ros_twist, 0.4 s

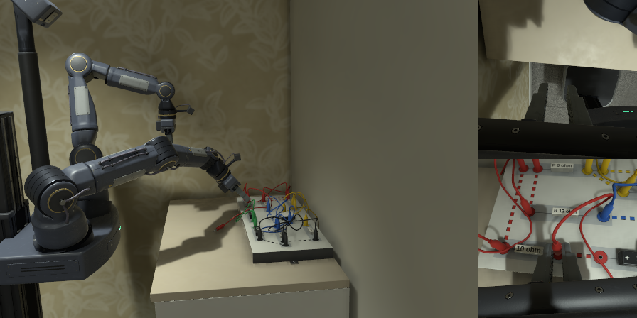R 622 289 871, 65 11 -75, 17 -99 0, 11. L 343 323 1068, 1 0 -100, 0 -100 0, 25. Base. Camera 461 -1406 1371, 8 98 -20, 100 -9 -3

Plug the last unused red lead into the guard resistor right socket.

right_twist: {linear: {x: 0.000, y: -0.001, z: 0.006}, angular: {x: 0.00, y: 0.00, z: 0.00}}
right_gripper: {position: 0.000}
left_twist: {linear: {x: 0.000, y: 0.000, z: 0.000}, angular: {x: 0.00, y: 0.00, z: 0.00}}
left_gripper: {position: 0.025}
cmd_vel: {linear: {x: 0.000, y: 0.000}, angular: {z: 0.000}}
